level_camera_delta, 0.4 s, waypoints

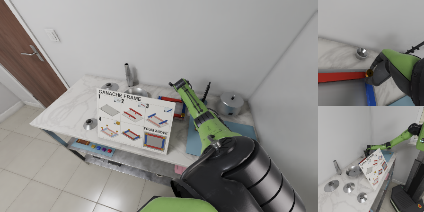R 192 649 644, 0 100 0, 73 0 68, 17, tips 17 26 125, 15 71 125, 7 45 70, -10 42 62. Base. Head -38 48. Camera 690, 0 74 67, 100 0 0

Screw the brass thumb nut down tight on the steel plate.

R500500500500500500489t482508499i517491499m500500500r500500499
